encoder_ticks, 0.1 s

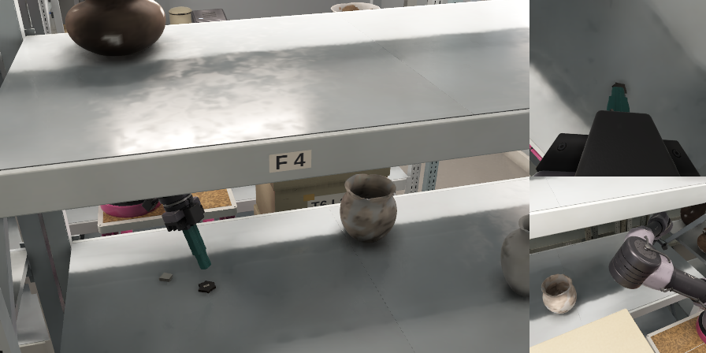R joints -77 61 -95 130 -64 -94 107, 678 58 64, 28 27 -92, 70 -72 0, 0. Camera 1658 -17 830, -85 18 -50, 22 98 -2
1174,2744,962,3530,1317,975,3269,0

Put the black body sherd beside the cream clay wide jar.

1225,2751,990,3505,1324,914,3160,1
